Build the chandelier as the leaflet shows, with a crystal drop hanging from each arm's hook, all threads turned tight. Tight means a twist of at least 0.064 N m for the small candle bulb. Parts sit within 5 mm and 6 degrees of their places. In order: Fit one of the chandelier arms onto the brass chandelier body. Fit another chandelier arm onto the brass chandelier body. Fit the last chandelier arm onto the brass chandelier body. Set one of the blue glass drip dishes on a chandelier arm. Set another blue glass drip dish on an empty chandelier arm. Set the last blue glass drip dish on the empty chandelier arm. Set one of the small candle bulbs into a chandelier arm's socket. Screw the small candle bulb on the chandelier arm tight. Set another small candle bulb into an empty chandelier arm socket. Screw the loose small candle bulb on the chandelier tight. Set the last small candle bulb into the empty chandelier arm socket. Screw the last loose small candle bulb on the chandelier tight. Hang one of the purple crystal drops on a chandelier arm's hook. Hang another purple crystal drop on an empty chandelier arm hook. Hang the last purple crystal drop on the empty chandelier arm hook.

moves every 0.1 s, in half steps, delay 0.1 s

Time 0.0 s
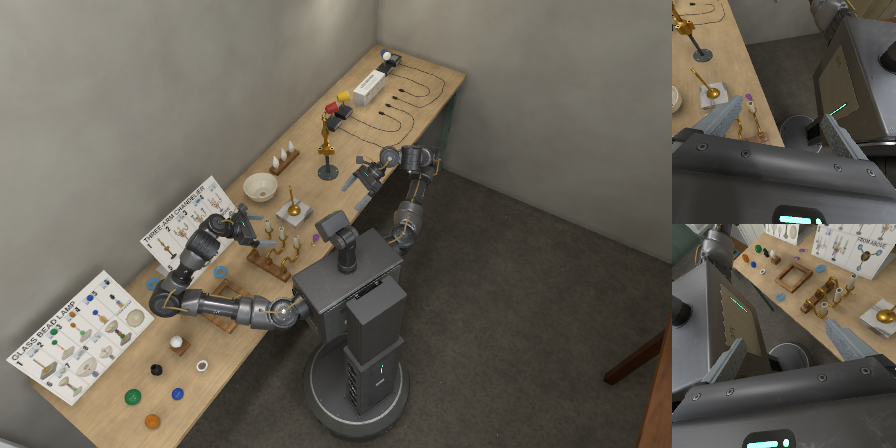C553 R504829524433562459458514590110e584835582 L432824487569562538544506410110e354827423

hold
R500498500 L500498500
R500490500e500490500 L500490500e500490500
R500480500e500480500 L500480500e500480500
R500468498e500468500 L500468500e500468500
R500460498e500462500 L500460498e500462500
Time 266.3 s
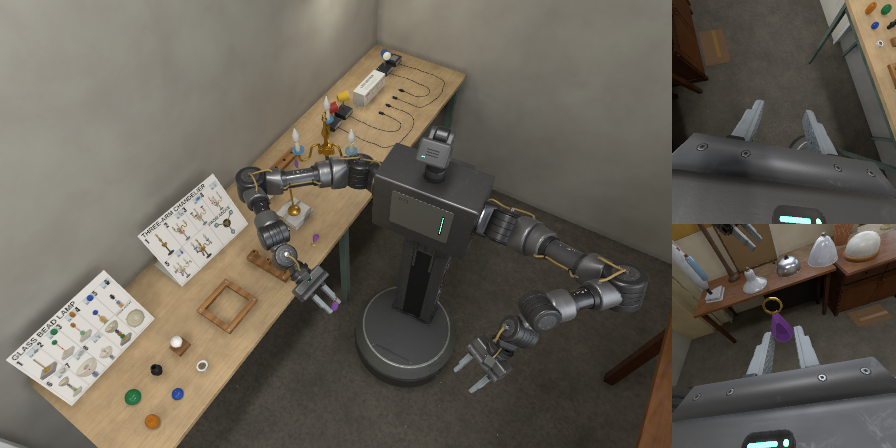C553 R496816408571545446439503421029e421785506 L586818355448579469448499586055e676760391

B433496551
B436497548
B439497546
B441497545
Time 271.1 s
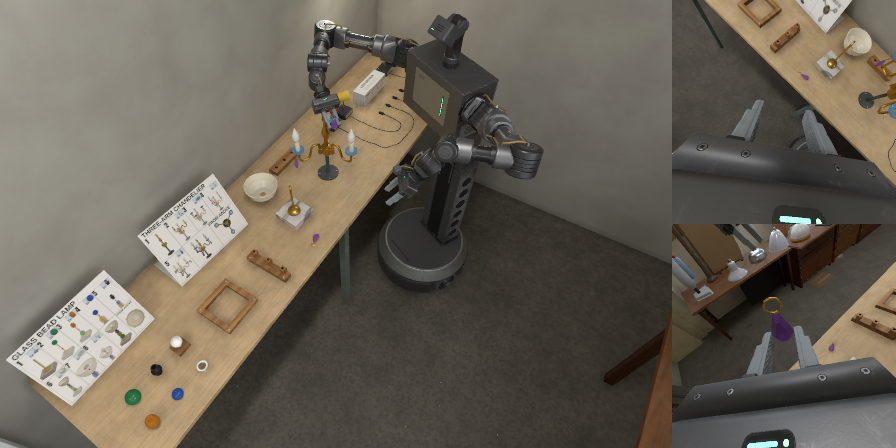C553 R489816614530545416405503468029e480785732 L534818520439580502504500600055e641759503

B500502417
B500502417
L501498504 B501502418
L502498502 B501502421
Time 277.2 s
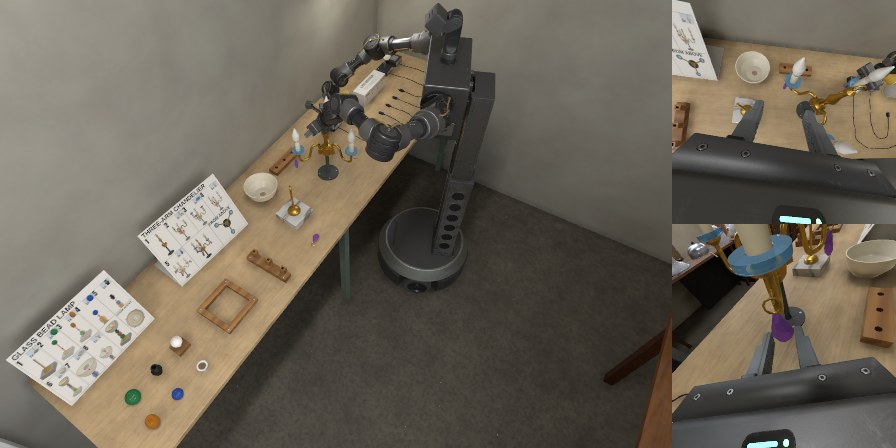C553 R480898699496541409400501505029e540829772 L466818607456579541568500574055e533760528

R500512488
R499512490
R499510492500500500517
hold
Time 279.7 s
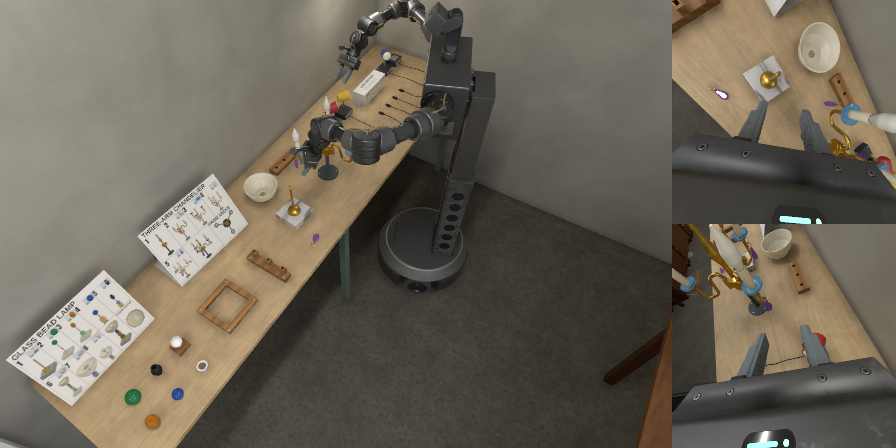C553 R496855743453566441426507567046e582795813 L454856588462592512484481597046e518773536

R527466542512516500500 L494560467502462486500
R513482522506508499500 L495558465502462488500
L497562461502462488500
L500560458502462488500e489540505
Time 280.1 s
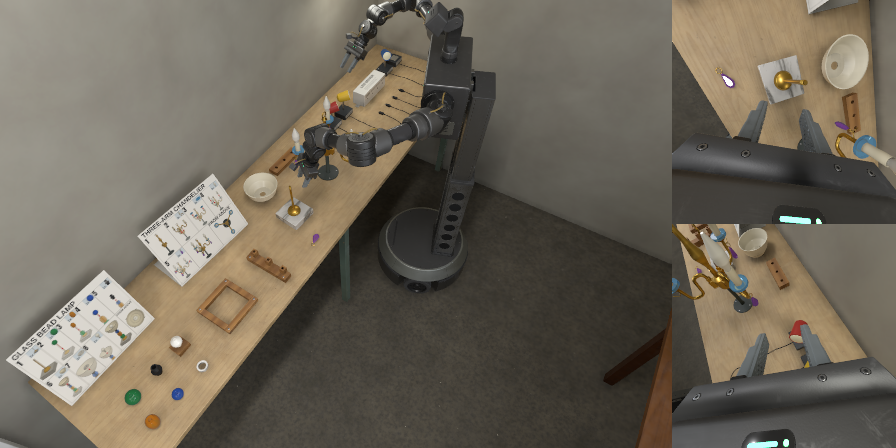C553 R501847752446570454435500576046e592791816 L453868581469595504457482589046e515779539

L504562456504462486500
L510562455504462486500
L516562458504464486500
R502500500 L522566459504464486500
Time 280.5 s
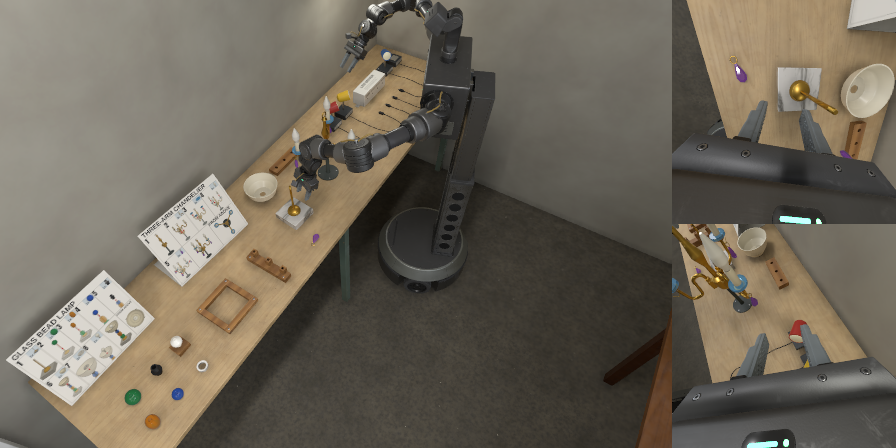C553 R501847752447571454434500576046e592790816 L453881572478598500434485574046e513787539

L526568457504464486500
L530570456504464484500
L535572454504464484500
L537576455504464484500
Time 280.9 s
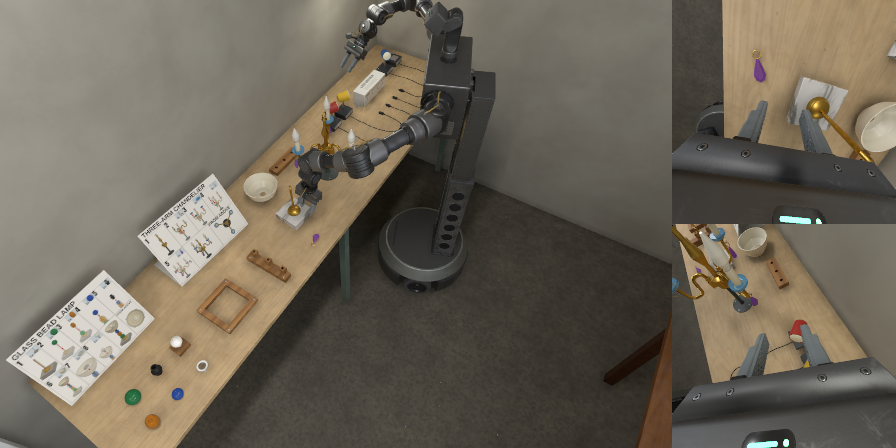C553 R501847752447571454434500576046e592790816 L459896562490599498415492551046e513797539

L536578457504464486500
L527584467504472488500e496548514
L517586480503484492500
L507572491
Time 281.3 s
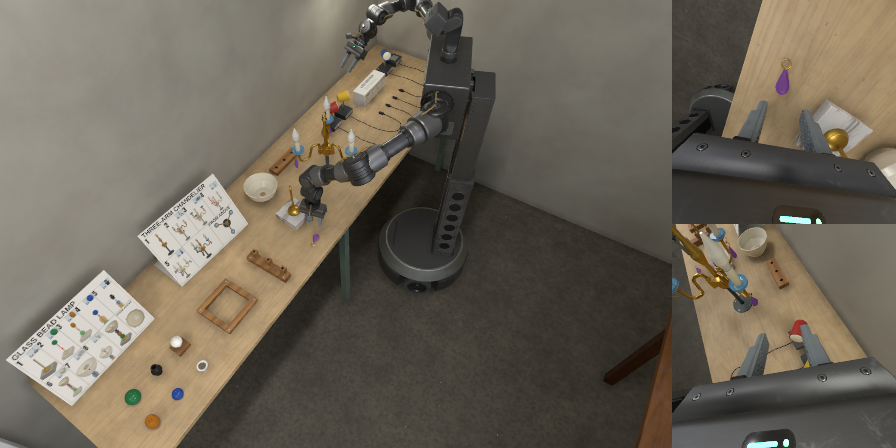C553 R501847752447571454434500576046e592790816 L465910555499600499405499532046e513805540

L502552498500498500500
L500528500
hold
hold
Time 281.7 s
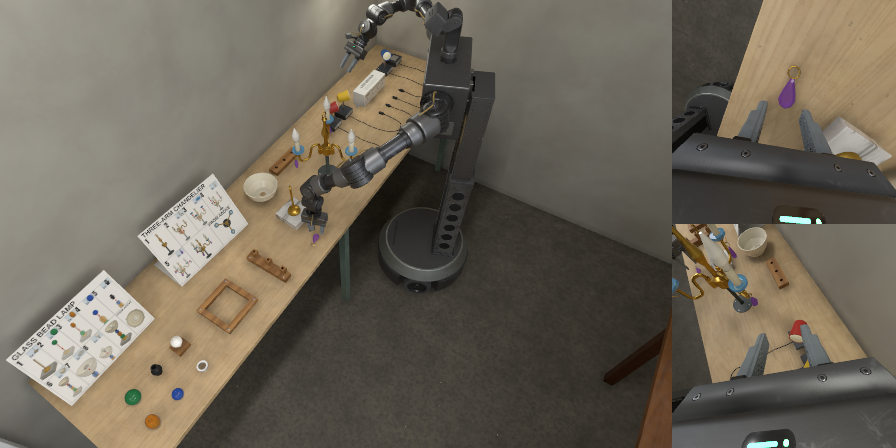C553 R501847752447571454434500576046e592790816 L466922554501600500404500530046e512812544

hold
hold
hold
L495514503
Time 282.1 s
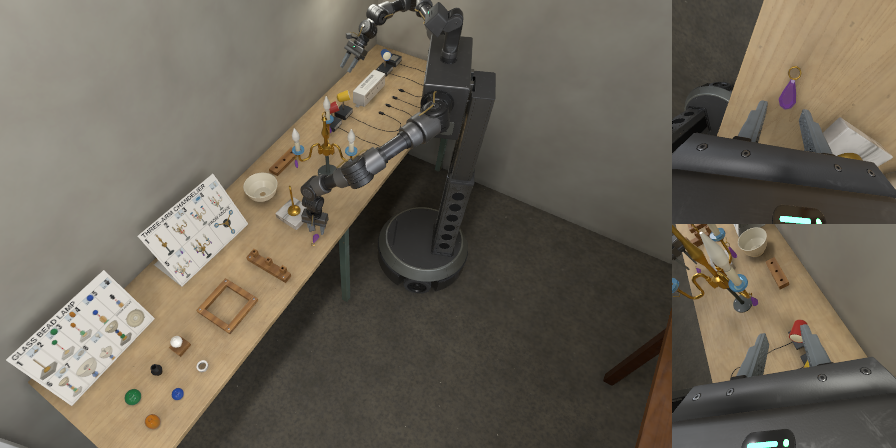C553 R501847752447571454434500576046e592790816 L466922554500600500405500530046e512812544

L493528505
L493540505
L498544502
L500540502
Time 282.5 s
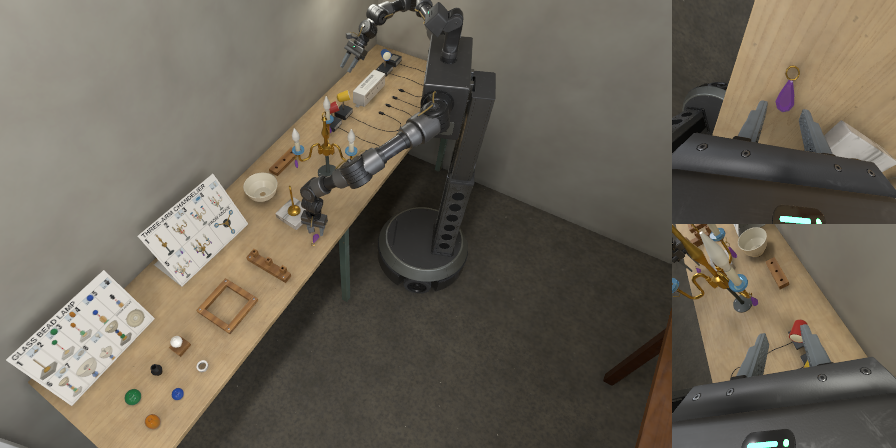C553 R501847752447571454434500576046e592790816 L465927555500600500405500530046e511816547

L500532500
L500518500
hold
hold
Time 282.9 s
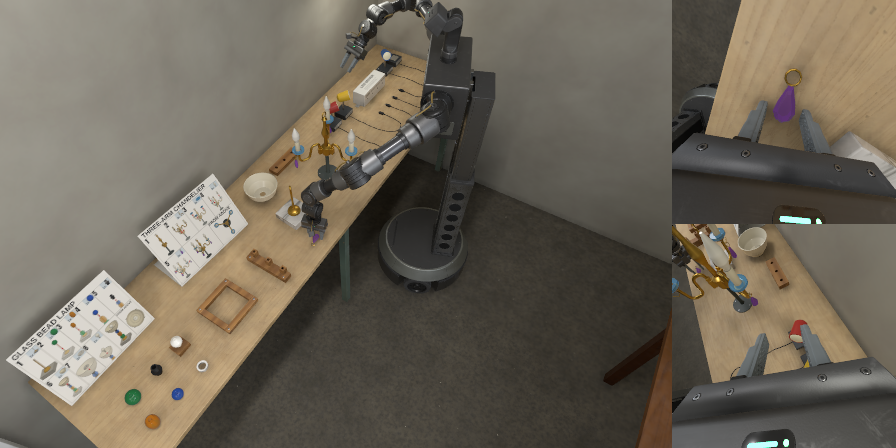C553 R501847752447571454434500576046e592790816 L464934555500600500405500530046e510822551

L500498500500500502495
hold
hold
L502500500500500500495
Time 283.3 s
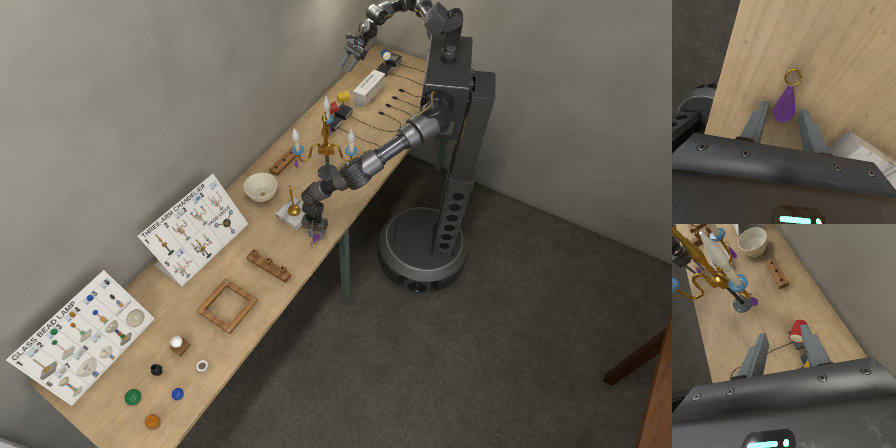C553 R501847752447571454434500575046e592790816 L464933555499600500405499530041e510821550

hold
L500500500500500498495
hold
L500500500500500500495
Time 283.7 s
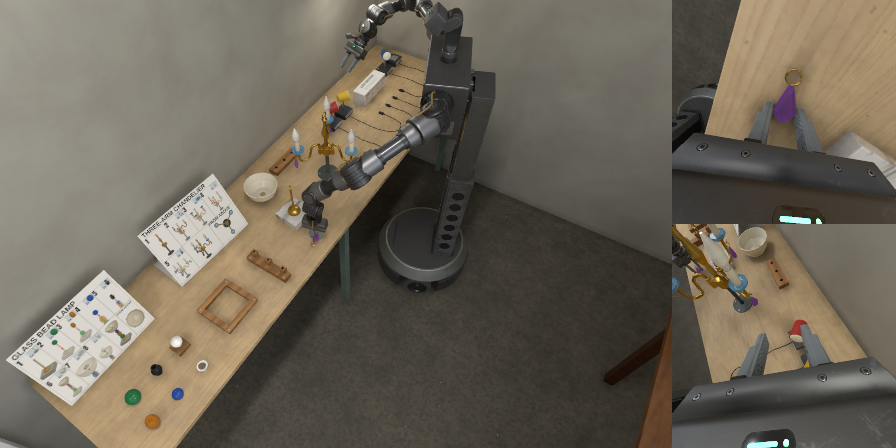C553 R501847752447571454434500576046e592791816 L464933555500600500405500530031e510821550

hold
L500500500500500500495
hold
hold
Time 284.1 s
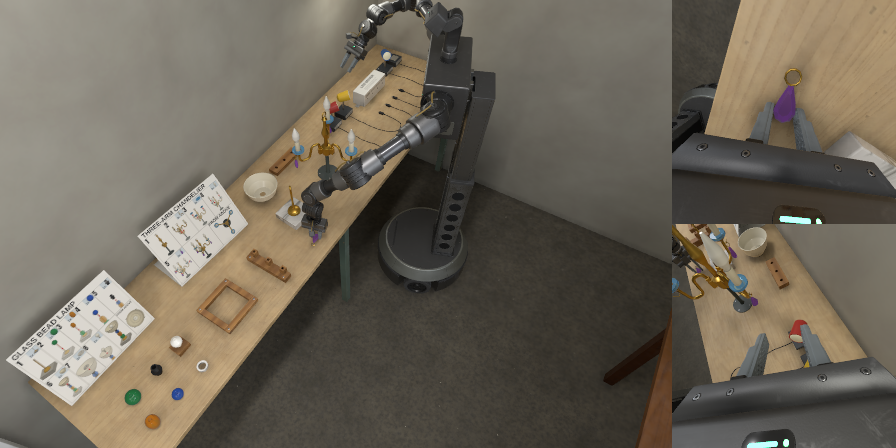C553 R501847752447571454434500576046e592791816 L464933555500600500405500530029e510821550

L502478502500502502500
L505460507502504502500
L517460523507514507500
L533478541513524512500
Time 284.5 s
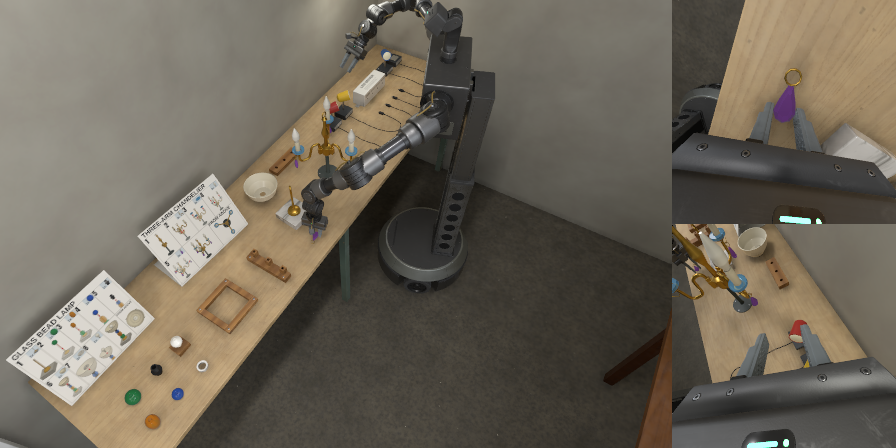C553 R501847752447571453434500575046e592790816 L465929556499600501405498532029e511818547

L539488554516530516500e538476443
L541490558518532519500e533482450
L541492558518534519500
L541494558516534518500
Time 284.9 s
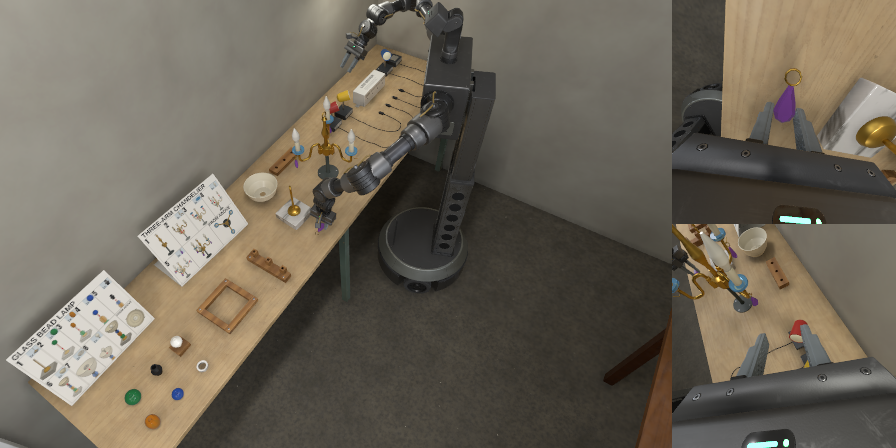C553 R501847752447571454434500575046e592791816 L473926566489599512415484550029e517813537

L541494556516534518500
L541492556518534519500
L541492554518534517500
L541494554518532517500
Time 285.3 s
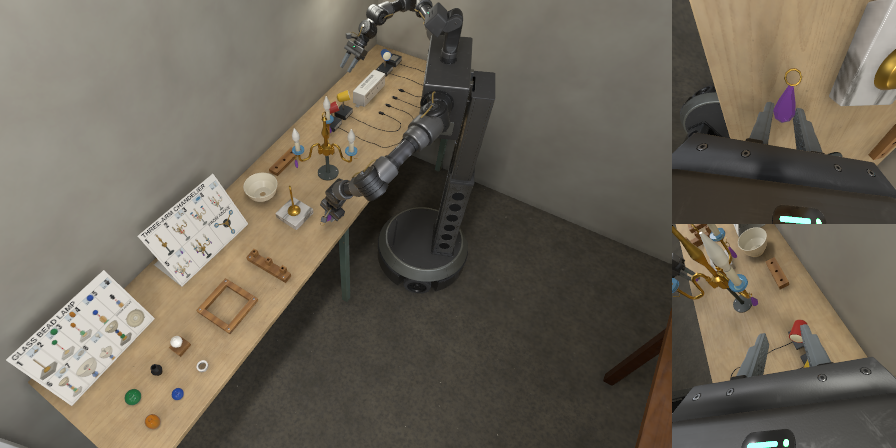C553 R501847752447571453434500575046e592791816 L481925578481594527432468566029e524813529

L541492556518532519500
L543492556518534519500
L541492556516534518500
L543492556516534518500
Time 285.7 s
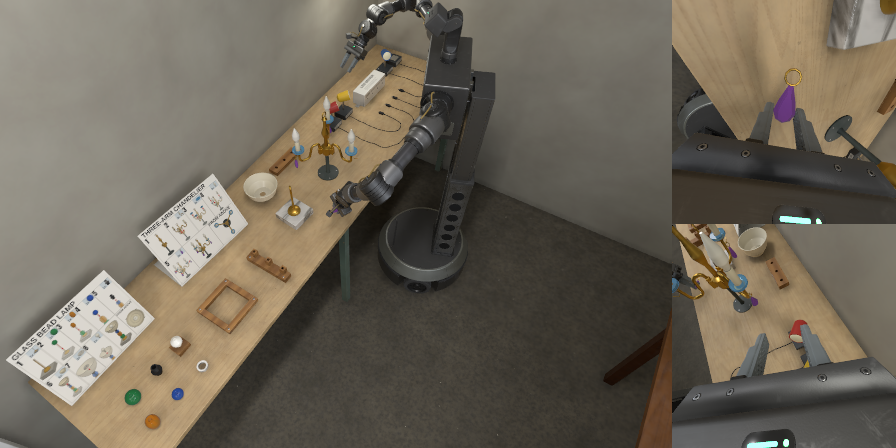C553 R501847752447571454434500575046e592791816 L489923589478588542454452575029e529815525

L543492556516534518500e508510497
L543490554515532520500e508510497
L543486554513530524500e511512495
L543482552510526530500e515516494
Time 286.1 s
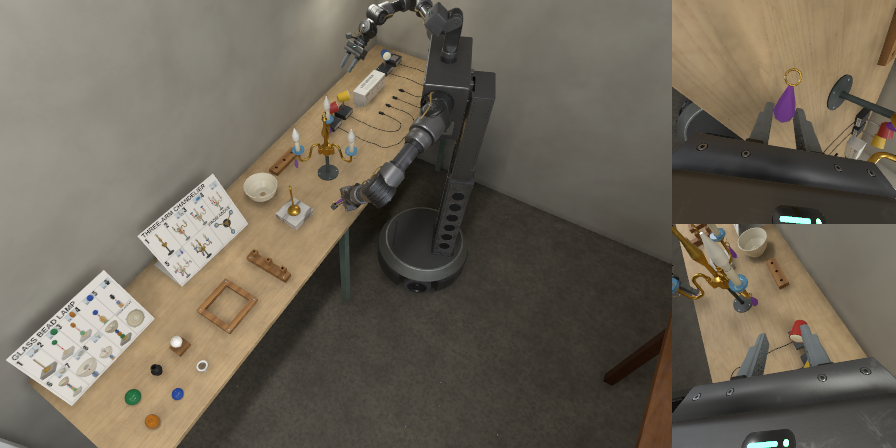C553 R501847752447571454434500575046e592791816 L499921602477579558482439577029e532818524

L540478548506522533500
L537476541503518537500
L531476537501514538500
L526474532499512540500
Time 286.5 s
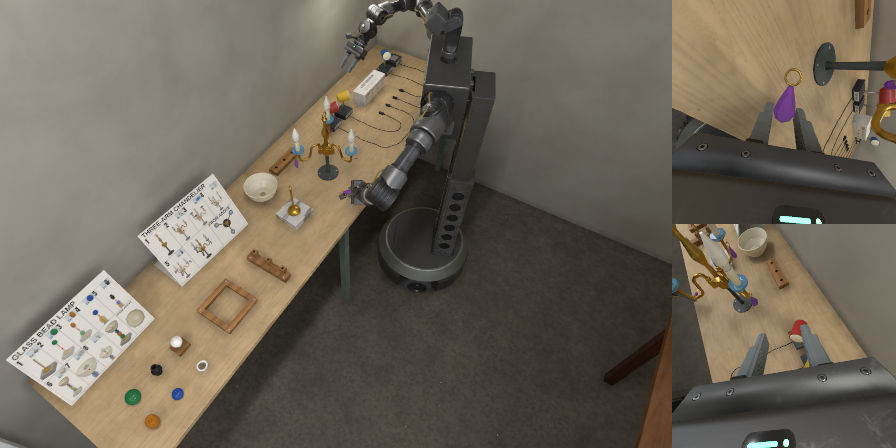C553 R501847752447571454434500575046e592790816 L506917609469571563505435576029e534820523

L522472529496508542500
L521472527496506542500
L519472523496504542500
L517470521496502542500
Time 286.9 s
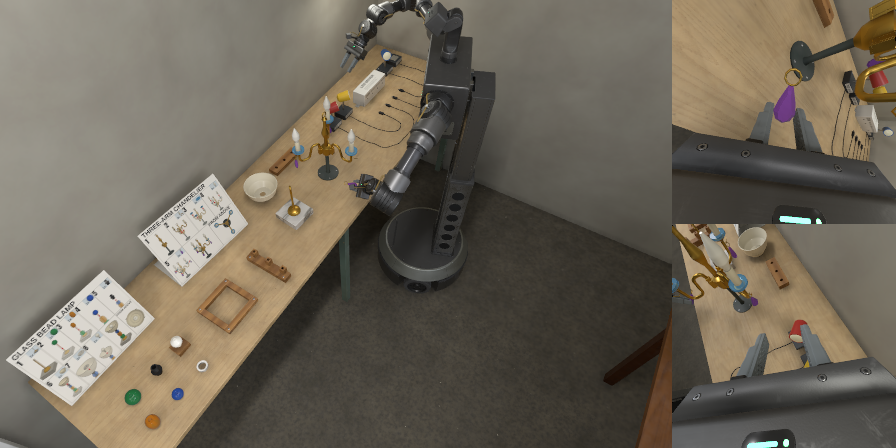C553 R501847752447571454434500575046e592790816 L510911615454562563527442577029e538827523

L516470518496500542500
L514470516494498542500e522560519
L514470514494498542500e523562523
L514470514494498542500e527562526
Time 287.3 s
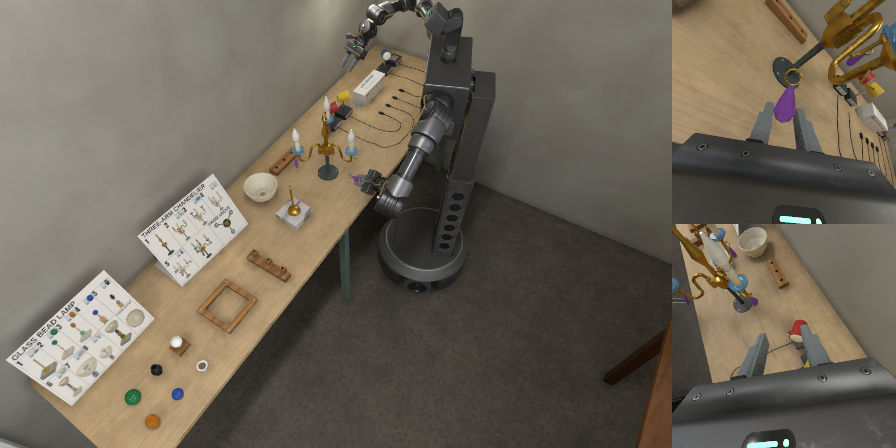C553 R501847752447571454434500575046e592791816 L514905619438549562542454578029e543837525

L514470514494496542500e537564525
L514470514494496542500e550562521
L514470514495498540500e554556516
L512470514495498538500e553546511
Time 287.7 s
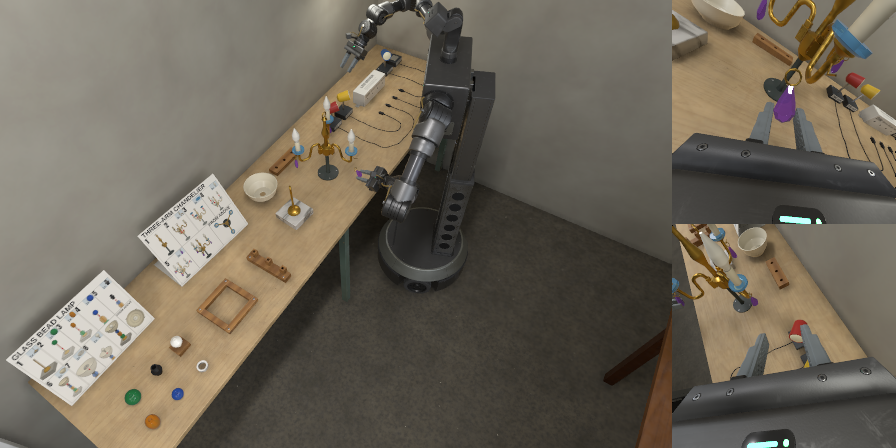C553 R501847752447571453434500575046e592790816 L516899622425531559551471581029e550849529

L513472512495498534500e549540513
L513476510496498532500e547534510
L513478510496498528500e545530510
L511478512496498526500e541524510
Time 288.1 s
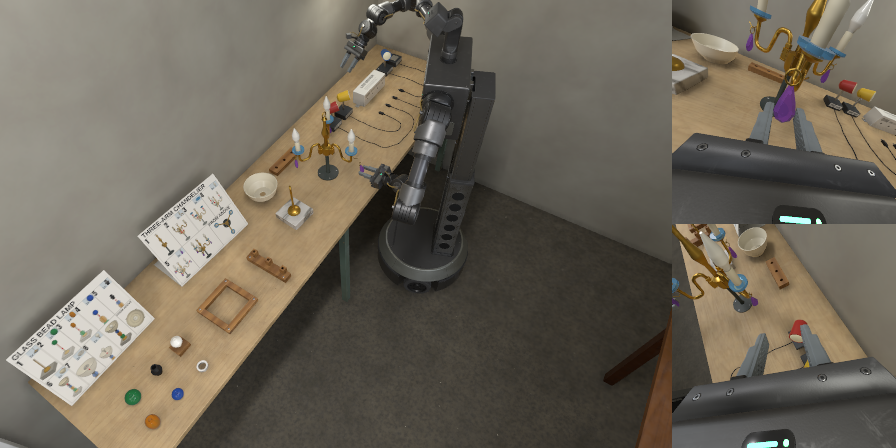C553 R501847752447571454434500575046e592791816 L519894624419515557555486582029e560857531

L509482511497500524500e533522511
L507486511497500522500e525520511
L500494514498500518500e518520515
L492500517498498514500e512518518
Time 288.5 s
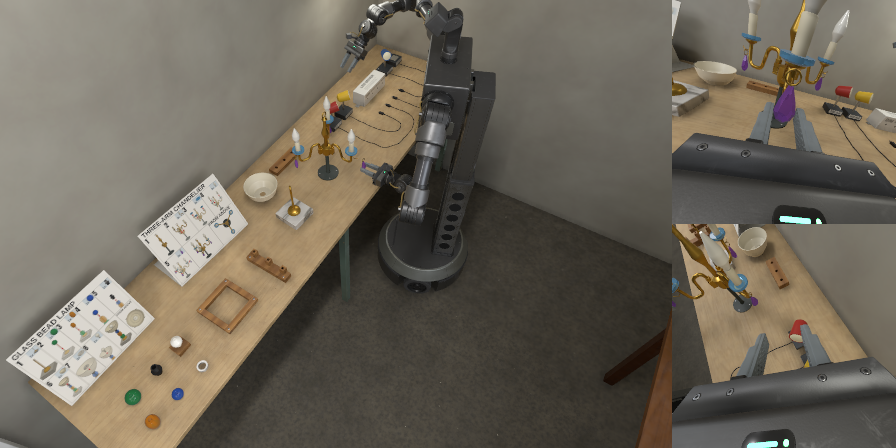C553 R501847752447571454434500576046e592791816 L521891626417504556556497583029e567862533

L486508514
L482512514
L485512510
L489508507
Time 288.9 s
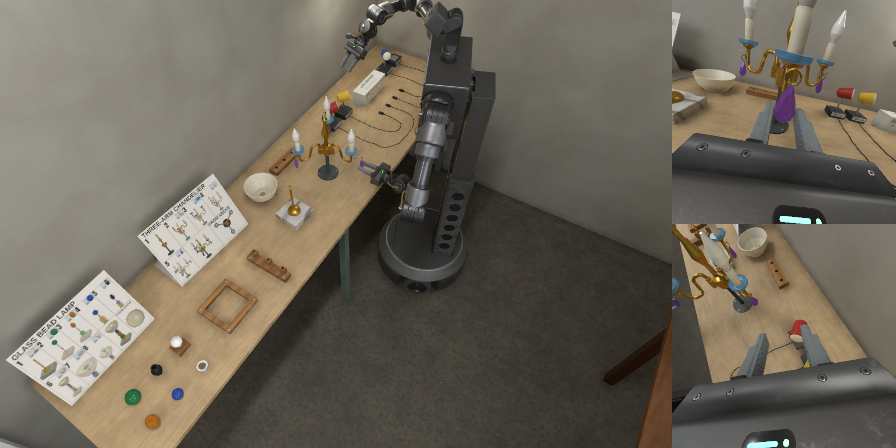C553 R501847752447571454434500576046e592790816 L518892629417500555555500583029e568865537

L494504503
L498502502
hold
hold
hold
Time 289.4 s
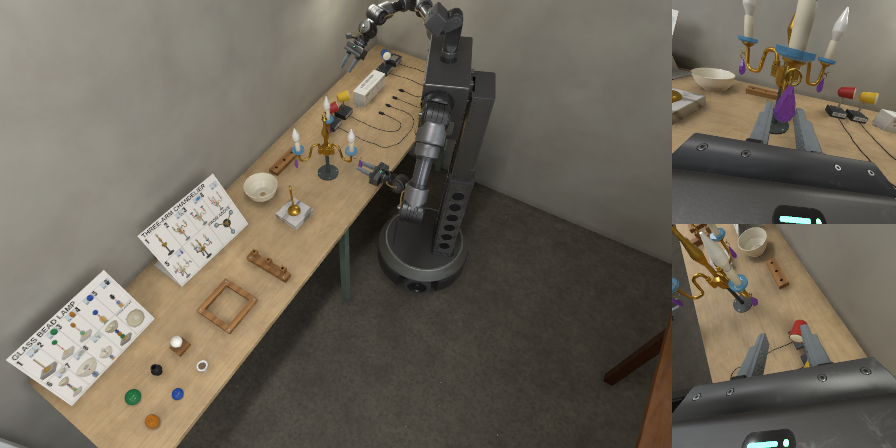C553 R501847752447571454434500575046e592790816 L517893630417500555555500583029e567866538

L493504505500500502500
L486508510500498502500
L484510514500498502500
L484510512
L484512512
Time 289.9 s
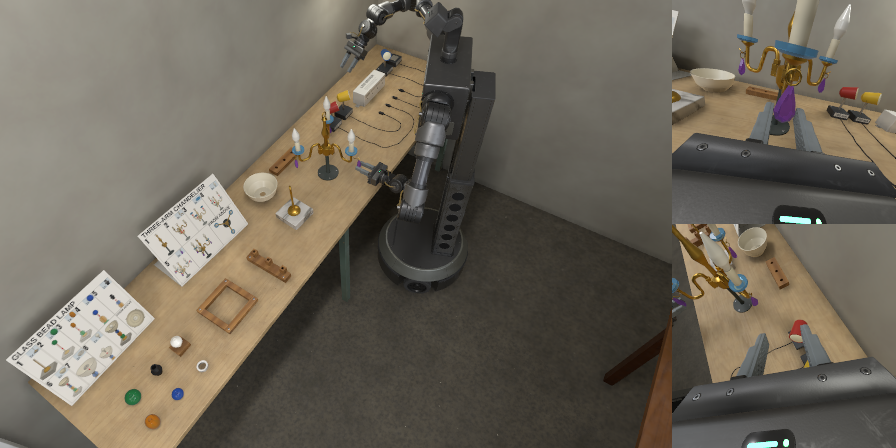C553 R501847752447571454434500576046e592790816 L515895631416499555555500584029e567867540

L485512510
L487512508
L489512507
L491512505
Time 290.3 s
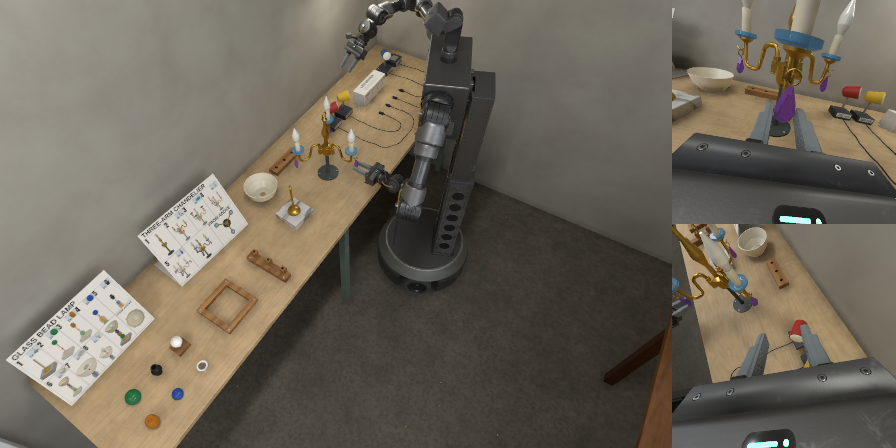C553 R501847752447571454434500576046e592790816 L511897634416499555555501584029e565869543

L493510505500500500517
L495506503
hold
hold
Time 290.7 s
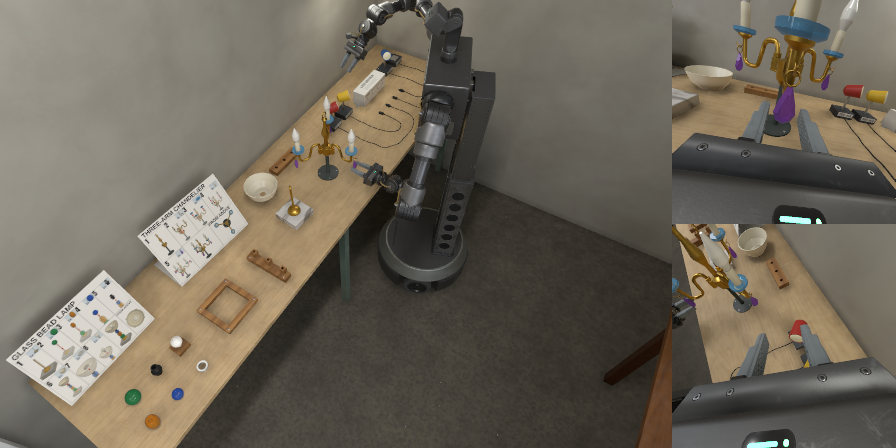C553 R501847752447571454434500576046e592790816 L510899635416499555555501584046e565870544

hold
hold
L518500488
L536500477
L553498467e544492472
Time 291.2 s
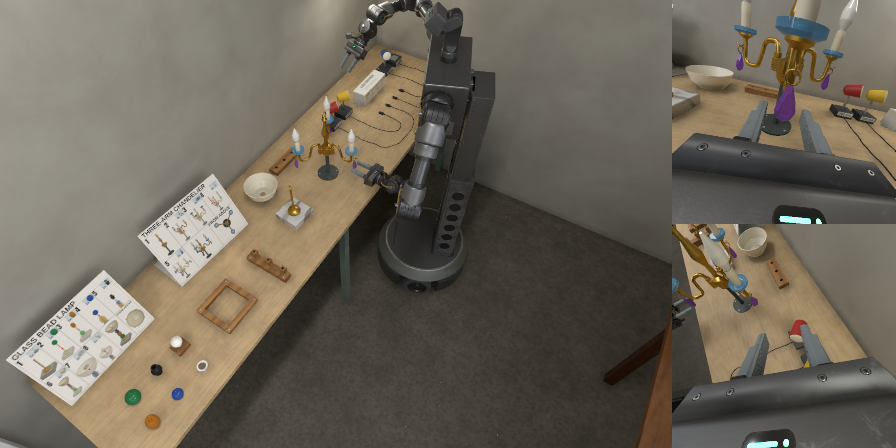C553 R501847752447571453434500576046e592790816 L512899633416499555555501584046e566869544

L557490463e551488467
L562474460e550478458
L562456460e553470455
L560446462e547466454
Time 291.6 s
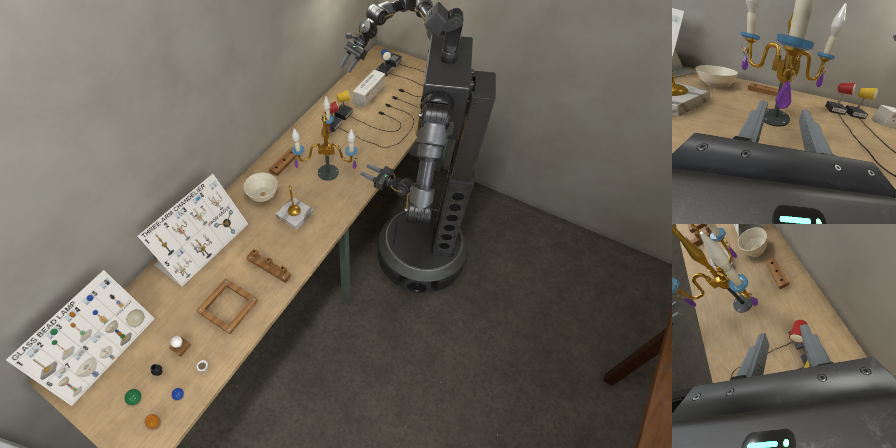C553 R501847752447571453434500575046e592791816 L524896626416499555555501584046e575867537

L555444465
L544454472
L533466480
L518482488e520488487
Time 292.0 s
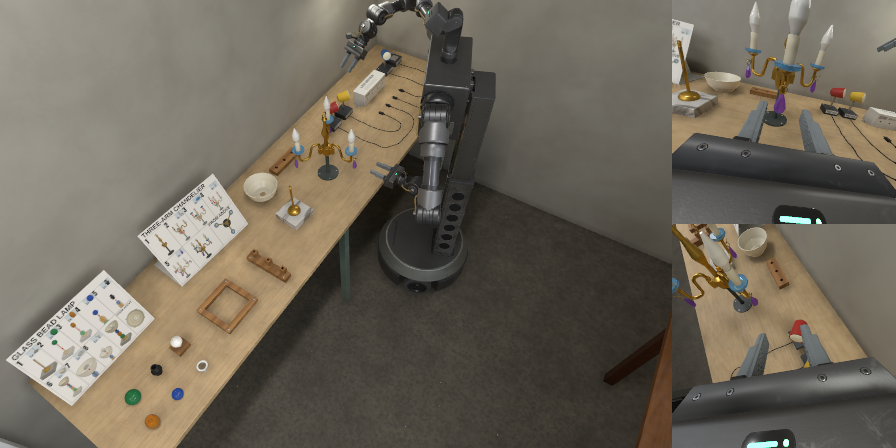C553 R501847752447571453434500575046e592791816 L534886619416500555555501584046e582860528

Le513494496
hold
hold
hold
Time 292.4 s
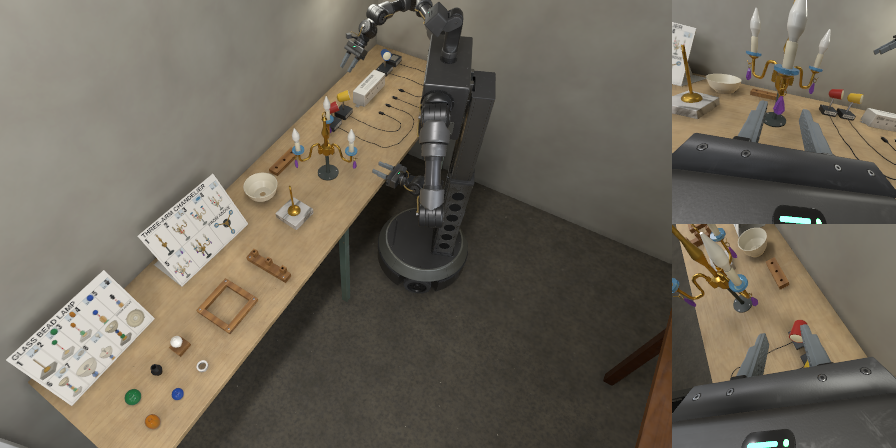C553 R501847752447571454434500575046e592790816 L535884618416499555555501584046e584858526

hold
hold
hold
hold
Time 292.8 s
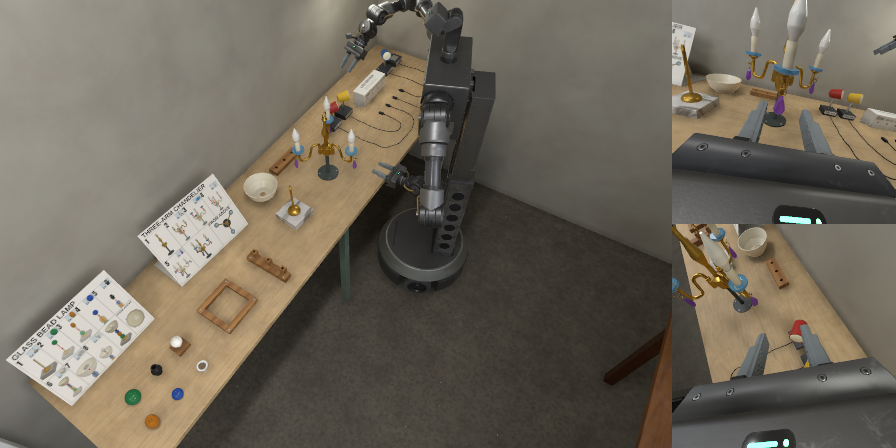C553 R501847752447571454434500576046e592790816 L535884618416499555555501584046e584858526

hold
hold
hold
hold
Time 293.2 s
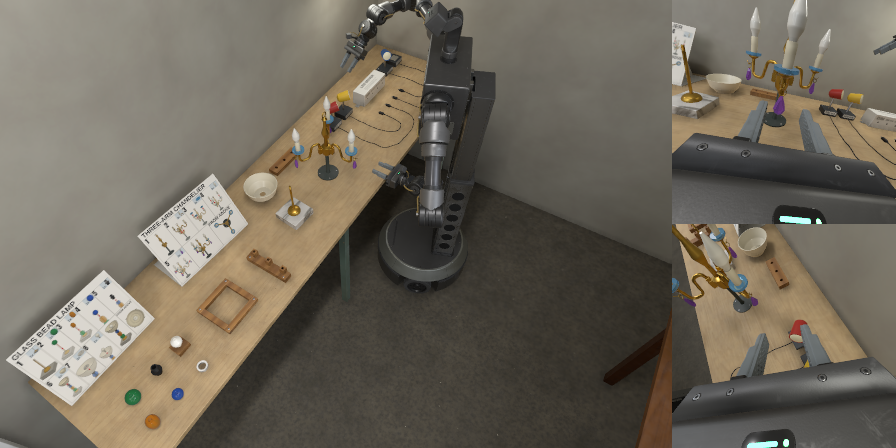C553 R501847752447571454434500576046e592790816 L535884618416499555555501584046e584858526

done
